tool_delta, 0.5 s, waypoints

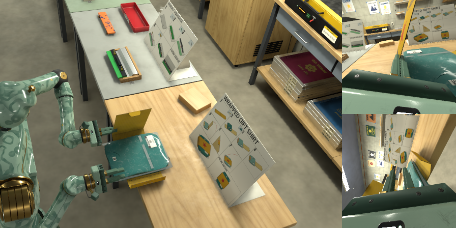R -80 1310 895, 93 0 37, 15 92 -37, 21. L -136 1322 1145, 93 1 36, 33 35 -88, 0. Base. Camera 1409, 7 72 69, 100 -10 0

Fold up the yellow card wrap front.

R492549497500500509500 L497482500500500472499 B500500500
